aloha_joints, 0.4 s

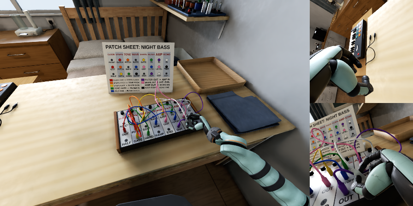R joints -4 47 -9 130 34 -30 97, 446 -212 868, 40 82 -40, 91 -42 5, 1, tips 16 28 90, 18 46 91, 5 38 53. L joints 133 109 -126 110 -141 90 -138, 455 532 1008, -12 12 -98, -71 -70 0, 12, tips 14 -22 91, 14 -57 91, 5 -37 62. Torso joints 200. Base. Head -9 37. Camera 170 -12 1320, 67 -12 -74, -15 -99 3
[2.318, 1.902, -2.199, 1.912, -2.459, 1.571, -2.403, 0.15, 0.014, -0.022, 0.091, 0.014, -0.057, 0.091, 0.005, -0.037, 0.062, -0.074, 0.827, -0.158, 2.263, 0.589, -0.529, 1.702, 0.02, 0.016, 0.028, 0.090, 0.018, 0.046, 0.091, 0.005, 0.038, 0.053, 0.200, 0.000, 0.000, 0.000, -0.149, 0.649]

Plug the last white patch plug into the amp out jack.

[2.318, 1.901, -2.199, 1.912, -2.459, 1.571, -2.403, 0.15, 0.015, -0.022, 0.090, 0.014, -0.056, 0.091, 0.005, -0.037, 0.063, -0.070, 0.822, -0.164, 2.254, 0.585, -0.523, 1.696, 0.00, 0.017, 0.036, 0.086, 0.018, 0.039, 0.086, 0.005, 0.038, 0.053, 0.200, 0.000, 0.000, 0.000, -0.147, 0.649]
